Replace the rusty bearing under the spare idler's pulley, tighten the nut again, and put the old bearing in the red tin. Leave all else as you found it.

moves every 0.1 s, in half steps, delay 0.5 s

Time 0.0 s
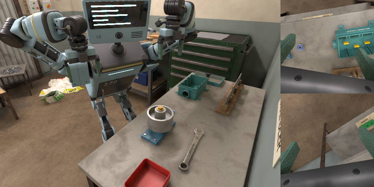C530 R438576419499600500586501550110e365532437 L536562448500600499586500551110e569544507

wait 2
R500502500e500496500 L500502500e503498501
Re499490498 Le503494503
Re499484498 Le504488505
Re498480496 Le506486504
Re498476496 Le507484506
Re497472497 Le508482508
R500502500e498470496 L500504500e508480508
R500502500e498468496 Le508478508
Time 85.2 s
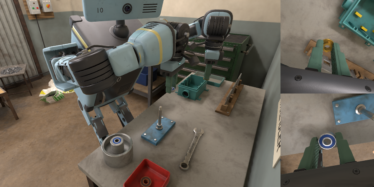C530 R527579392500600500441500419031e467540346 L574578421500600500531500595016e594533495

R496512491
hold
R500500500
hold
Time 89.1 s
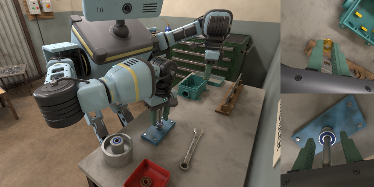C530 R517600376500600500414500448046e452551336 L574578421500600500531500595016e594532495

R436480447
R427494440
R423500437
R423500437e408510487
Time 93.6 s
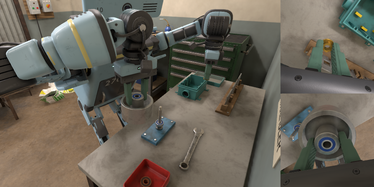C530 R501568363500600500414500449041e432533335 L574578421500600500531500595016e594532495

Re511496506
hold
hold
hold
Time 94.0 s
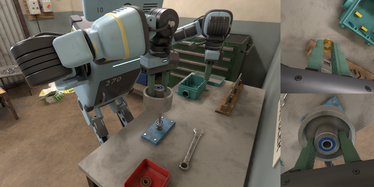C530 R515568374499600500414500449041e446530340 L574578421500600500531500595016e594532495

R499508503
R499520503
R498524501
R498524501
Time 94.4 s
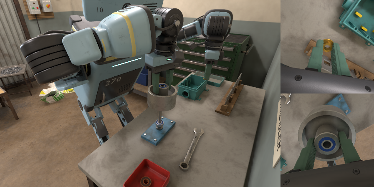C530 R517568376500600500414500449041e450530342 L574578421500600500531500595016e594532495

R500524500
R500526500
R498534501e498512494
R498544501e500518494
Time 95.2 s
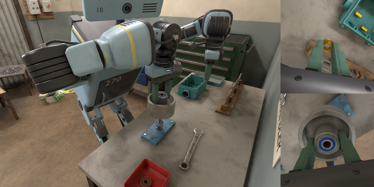C530 R517578376500600500414500449041e450534340 L574578421500600500531500595016e594532495

R502514499e501510497
R502510499e504506500
R502506499
hold
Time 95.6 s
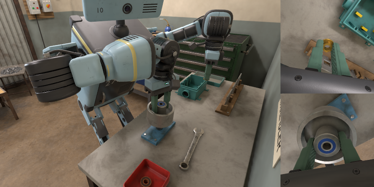C530 R517590376500600500414500449041e450540338 L574578421500600500531500595016e594533495

hold
hold
R502498499500500500514
hold
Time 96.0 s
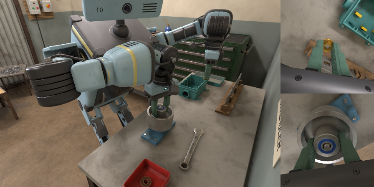C530 R517593376500600500414500449041e451542337 L574578421500600500531500595016e594532495

hold
hold
R498490501 L493500494500498500500
R500474500 L480500483500492500500
R500454496499502498500 L459500465500482500500
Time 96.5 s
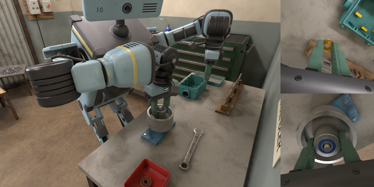C530 R517594376500600500414500449049e451542337 L574578421500600500531500595016e594532495

R500436489500506500500e492466508 L438500450500474500500
R499440468500520500490e485464506 L425498441500470500500
R501464436500542500500 L421498436500468500500
R504486412500558500500 L423500435500468500500e464472420
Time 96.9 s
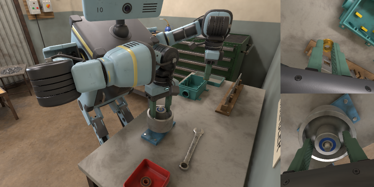C530 R517592376500600500414500449055e451541338 L573578420500600500529500596016e593532493

R504498401500562500500 L423502435500468500500e458472422
R504500401500564500500 L423500435498468501500e455476424
R504500401498566501500 L421500436498466501500
R504502401498564501500 L423500437500466500500
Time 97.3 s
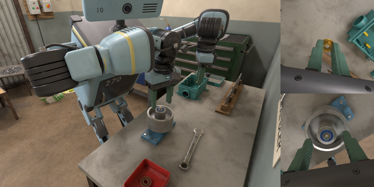C530 R517581373500600500411500455054e449535339 L561578411500600500513500599016e590528481

R504504401500564500500 L423500437500468500500
R501520415500554500500 L423500437498468501500e434488432
R500550444498538501500e502518495 L424500439497468499500
R500562470498520501500e498518494 L440506451500476500500
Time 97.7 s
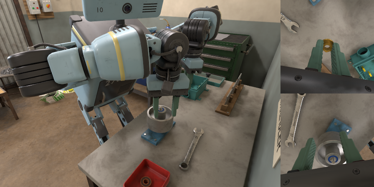C530 R518579350500600500400500506045e443536337 L541578395500600500485500599016e578521459

R502550488497508499500e495520493 L467516473500486500500
R502532499e496514495 L486520488
R502514504 L497510497498498501500
hold
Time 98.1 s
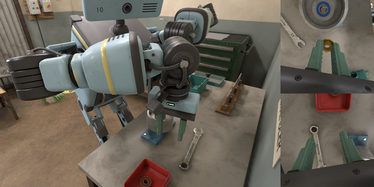C530 R519582331500600501412499547045e443539336 L525578381500600500461500592016e564519444

hold
hold
L500510500
L500516500
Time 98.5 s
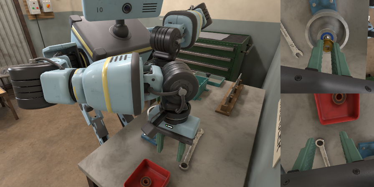C530 R519592328500600500415500553045e442542335 L518581375500600500452500588016e560520440

L500518500
L500514500
L500512500
L500510500
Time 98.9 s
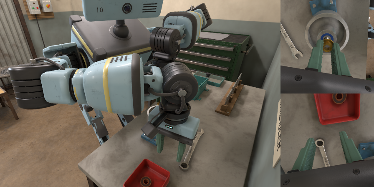C530 R519592328500600500415500553045e442542335 L518581375500600500452500588016e560520440

L500506500
hold
hold
L500506500500536500500
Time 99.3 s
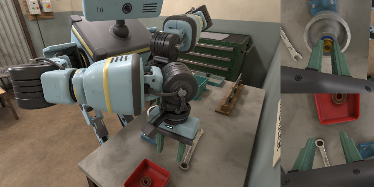C530 R519592328500600500415500553045e442542335 L518585375500600500452500588016e561522439

L500506500500574500500
L502506499500596500500e510524493
L502506499500606500500
L502506499500610500500
L502504499500610500500e510526493
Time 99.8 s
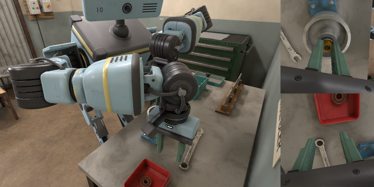C530 R519592328500600500415500553045e442542335 L518586375500600500455500589016e561523439

L502504499500610500500
L502504499500610500500e507520495
L502504499501610502500
L502504499501612502500
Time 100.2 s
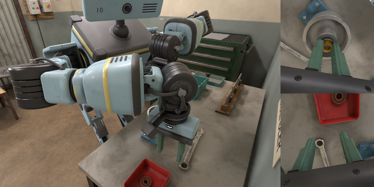C530 R519592329500600500415500553045e442542335 L518586375500600500526500597016e564529437

L502504499500612500500e507524495
L502504499498610501500
L500504500501610502500e506520498
L500504500500610500500
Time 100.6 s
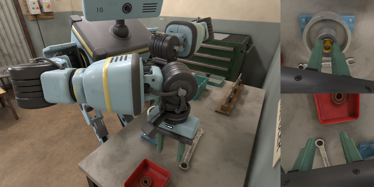C530 R519592328500600500415500553045e442542335 L518586376500600500588500547016e565533436

L500504500500612500500e503516497
L500504500501612502500
L500504500501610502500
L500504500500610500500e504516498
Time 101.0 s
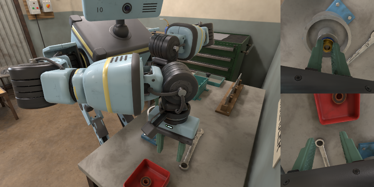C530 R519592328500600500415500553045e442542335 L518586376500600500595500467016e566538435

L500504500500612500500
L500504500501612502500
L500504500501612502500e501514497
L500504500500612500500
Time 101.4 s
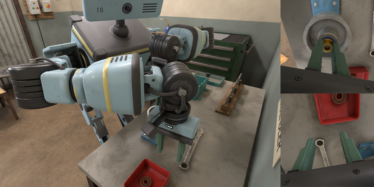C530 R519592328500600500415500553045e442542335 L518586375500600500540500408016e567542434

L501504502500610500500
L501504502501610502500e501514497
L501504502501612502500
L501504502500608500500
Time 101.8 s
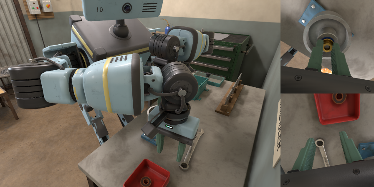C530 R519592328500600500415500553045e442542335 L518586375500600500460500408016e567544434

L501502502500598500500e502508499
L501502502500582500500
L501502502500550500500
hold
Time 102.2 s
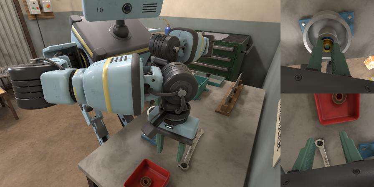C530 R519592328500600500415500553045e442542335 L518586375500600500405500467016e567547433

hold
hold
L501502502500502500511
hold
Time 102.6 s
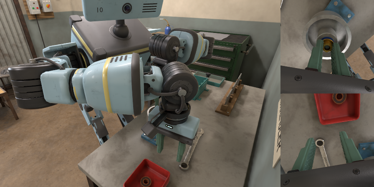C530 R519592328500600500415500553045e442542335 L518586375500600499405500532016e567549433

hold
hold
L500500500500480500500
L500500500502446499500
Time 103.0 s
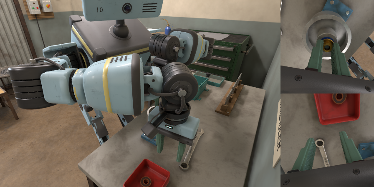C530 R519592328500600500415500553045e442542335 L518586375500600499406500535017e567549433

L500500500502416499500e501490502
L500500500500398500500
L502500499500392500500e502488506
L500502500500390500500
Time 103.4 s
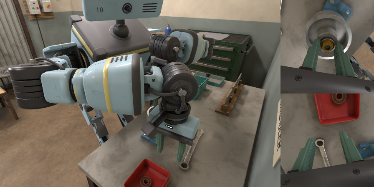C530 R519592328500600500415500553045e442542335 L518586375500600499405500530027e567549433

L500498500499388498500e500482504
L500498500500388500500
L500500500500388500500
L500500500500390500500e499486503
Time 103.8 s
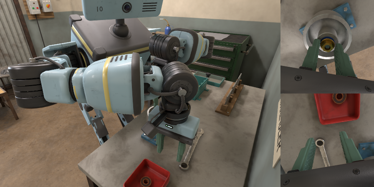C530 R519592328500600500415500553045e442541335 L518586376500600500408500460027e567547433

L500500500502390499500
L500500500502388499500
L500502500500388500500e500486504
L500500500500388500500
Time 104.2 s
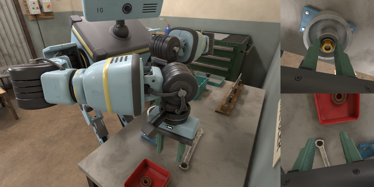C530 R519592328500600500415500553045e442542335 L518586375500600500468500405027e567544434

L500498500500390500500e498480505
L500500500500390500500
L503500501501390497500e495478504
L500500500502390499500
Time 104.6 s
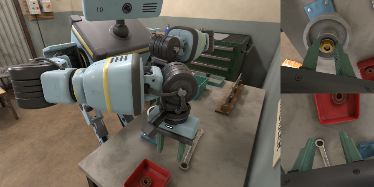C530 R519592328500600500415500553045e442542335 L518586375500600500549500413027e567541435

L500500500500388500500
L500500500500388500500e497478508
L500500500500390500500
L500498500499390498500
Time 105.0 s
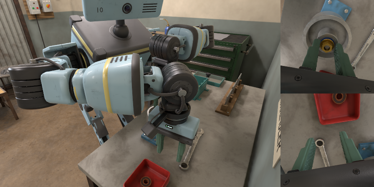C530 R519592328500600500415500553045e442542335 L518586376500600500597500478027e566537436

L500500500500390500500e492474506
L500500500500388500500
L500500500500396500500
L500500500500408500500e492478506
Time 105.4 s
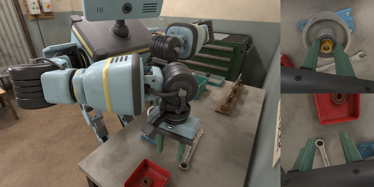C530 R519592328500600500415500553045e442542335 L518586375500600500582500557027e565533437

L500500500500434500481
L500500500500470500500
L500500500500492500500
hold
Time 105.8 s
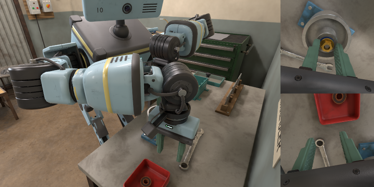C530 R519592328500600500415500553045e442542335 L518586376500600500514500599027e563528438

L500500500500522500500
L500500500500558500500
L500500500500586500500e507518495
L500500500500602500500
